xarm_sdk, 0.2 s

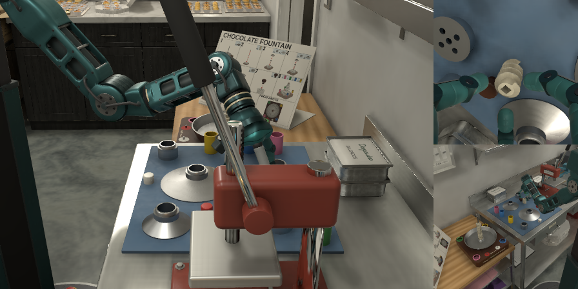R 650 32 953, 24 5 -97, -66 74 -12, 43, tips 0 -30 152, 26 15 153, -26 15 153. Base. Camera 916 -831 1458, -35 83 -43, 92 39 0
arm.set_servo_cartesian([649.6, 32.1, 952.6, -172.7, 12.0, -136.5])
arm.set_gripper_position(249)
arm.move_thumb(0.0, -29.8, 152.2)
arm.move_index(26.2, 15.2, 152.5)
arm.move_middle(-25.8, 14.9, 152.5)
base.move(0.0, 0.0, 0.0)

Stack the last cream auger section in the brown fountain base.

arm.set_servo_cartesian([649.7, 32.6, 934.7, -172.7, 12.1, -136.5])
arm.set_gripper_position(250)
arm.move_thumb(0.0, -29.9, 152.1)
arm.move_index(26.4, 15.2, 152.5)
arm.move_middle(-25.8, 15.0, 152.5)
